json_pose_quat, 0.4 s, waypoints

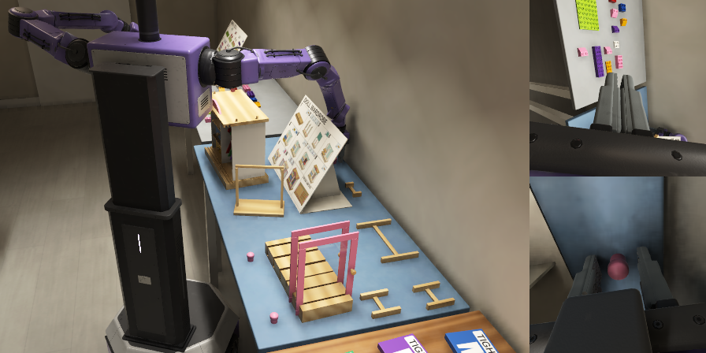R 465 -548 16, 0 0 -100, 49 -87 0, 42. L 574 267 384, 63 -50 -60, 9 -72 69, 4. Base. Camera -1389 -726 962, 85 21 -49, 25 -97 1
{"right": {"position": [0.465, -0.548, 0.016], "rotation": [0.002, -0.967, -0.253, 0.000], "gripper": 0.042}, "left": {"position": [0.574, 0.267, 0.384], "rotation": [0.339, 0.879, 0.163, 0.294], "gripper": 0.004}, "base": [0.000, 0.000, 0.000]}

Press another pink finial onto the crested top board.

{"right": {"rotation": [0.002, -0.967, -0.253, 0.001], "gripper": 0.000}, "left": {"gripper": 0.007}}
